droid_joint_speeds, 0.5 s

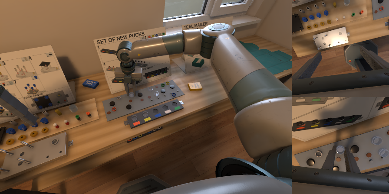R joints 91 25 -101 96 -91 79 -89, 612 -85 785, 0 0 -100, -34 -94 0, 27. L joints 110 63 -80 136 116 -102 76, 389 296 1014, 0 0 -100, 0 -100 0, 128. Torso joints 594. Camera 129 -22 1316, 62 -19 -76, -29 -96 0

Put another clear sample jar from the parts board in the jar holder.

[0.14, 0.05, -0.01, 0.12, 0.11, 0.03, 0.04, 0.87, 0.04, -0.01, 0.01, -0.03, 0.04, -0.02, 0.00, 0.00, -0.019]
